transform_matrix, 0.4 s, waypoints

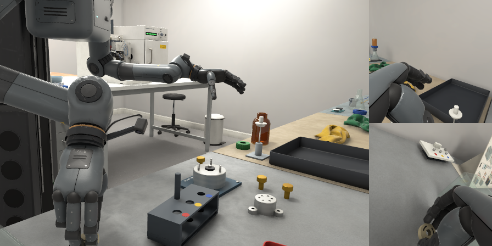R 218 -525 59, 0 0 -100, 1 -100 0, 25, tips 17 23 124, 25 64 124, 6 65 125, -13 42 60. L 541 152 216, 43 -64 -64, -90 -29 -32, 96, tips 17 13 122, 29 -106 123, 6 -107 125, -18 -107 121. Base. Camera 342 -971 337, 4 98 -21, 100 -3 4
right matrix: 1.000 0.013 0.004 0.218 0.013 -1.000 0.001 -0.525 0.004 -0.001 -1.000 0.059; gripper: 0.025; thumb: 0.017 0.023 0.124; index: 0.025 0.064 0.124; middle: 0.006 0.065 0.125; ring: -0.013 0.042 0.060
left matrix: -0.026 -0.902 0.432 0.541 -0.714 -0.286 -0.639 0.152 0.700 -0.325 -0.636 0.216; gripper: 0.096; thumb: 0.017 0.013 0.122; index: 0.029 -0.106 0.123; middle: 0.006 -0.107 0.125; ring: -0.018 -0.107 0.121
base: 0.000 0.000 0.000

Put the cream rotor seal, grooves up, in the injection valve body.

right matrix: 0.998 0.064 -0.001 0.225 0.064 -0.998 0.006 -0.516 -0.001 -0.006 -1.000 0.152; gripper: 0.010; thumb: 0.017 0.029 0.123; index: 0.025 0.063 0.124; middle: 0.006 0.062 0.124
